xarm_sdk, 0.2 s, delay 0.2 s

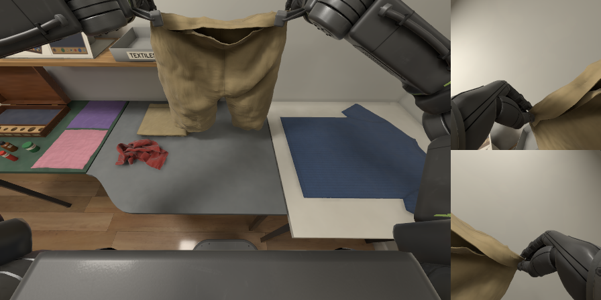R 624 -160 529, 72 0 -70, 70 0 72, 0, tips 13 34 105, 18 48 106, 4 46 108, -10 38 102, -23 40 92. L 625 184 528, 71 0 -70, -70 0 -71, 0, tips 12 -31 105, 19 -44 106, 3 -43 107, -11 -38 102, -23 -40 92. Base. Head 0 54. Camera 127 0 635, 58 0 -81, 0 -100 0
right.set_servo_cartesian([623.6, -159.8, 528.7, 134.1, -0.1, 90.0])
right.set_gripper_position(1)
right.move_thumb(12.8, 34.1, 104.6)
right.move_index(17.8, 47.8, 106.1)
right.move_middle(3.9, 45.8, 107.8)
right.move_ring(-10.5, 38.1, 102.4)
right.move_little(-23.2, 40.2, 91.8)
left.set_servo_cartesian([624.9, 183.9, 527.6, -134.5, 0.0, -90.2])
left.set_gripper_position(0)
left.move_thumb(12.3, -31.5, 104.7)
left.move_index(18.8, -44.0, 106.1)
left.move_middle(3.1, -43.5, 107.2)
left.move_ring(-10.8, -38.1, 101.7)
left.move_little(-22.8, -40.2, 92.0)
base.move(0.0, 0.0, 0.0)
head.move(0.0, 54.3)

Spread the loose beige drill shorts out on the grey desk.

right.set_servo_cartesian([624.0, -160.1, 531.6, 133.7, 0.1, 89.9])
right.set_gripper_position(0)
right.move_thumb(17.6, 68.9, 83.9)
right.move_index(16.0, 26.4, 95.8)
right.move_middle(3.9, 31.0, 99.7)
right.move_ring(-10.4, 38.8, 102.3)
right.move_little(-23.3, 40.9, 91.7)
left.set_servo_cartesian([625.3, 184.0, 530.9, -134.0, 0.0, -90.2])
left.move_thumb(17.2, -67.1, 84.7)
left.move_index(14.8, -20.9, 94.4)
left.move_middle(4.1, -29.3, 99.1)
left.move_ring(-10.7, -38.8, 102.5)
left.move_little(-22.7, -40.7, 91.6)
base.move(0.0, 0.1, 0.0)
